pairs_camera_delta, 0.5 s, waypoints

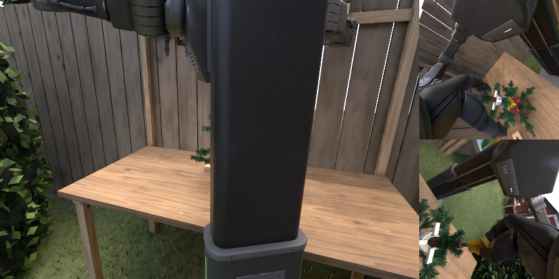R 103 -281 929, -48 78 41, -34 27 -90, 7, tips 12 26 105, 19 46 106, 5 46 105, -9 36 47, -18 35 43. L -116 -313 832, 4 88 48, -96 -11 27, 70, tips 12 2 105, 20 -80 105, 6 -81 105, -8 -34 56, -18 -33 50. Base. Camera 541, 0 -96 -29

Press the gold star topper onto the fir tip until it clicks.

R: position x=-1 y=+10 z=+3 rotation rx=-1.8 ry=+0.9 rz=-1.1 grip=-7 thumb thumb_x=+2 thumb_y=+18 thumb_z=-6 index index_x=-1 index_y=-10 index_z=-4 middle middle_x=+0 middle_y=-8 middle_z=-4 ring ring_x=+0 ring_y=+0 ring_z=+0 little little_x=+1 little_y=-1 little_z=+2 | L: position x=+0 y=+0 z=+0 rotation rx=+0.0 ry=+0.0 rz=+0.1 grip=+1 thumb thumb_x=+0 thumb_y=+0 thumb_z=+0 index index_x=+0 index_y=+0 index_z=+0 middle middle_x=+0 middle_y=+0 middle_z=+0 ring ring_x=+0 ring_y=+0 ring_z=-1 little little_x=+0 little_y=+0 little_z=+0 | base forward=+0 left=+0 turn_left=+0.0
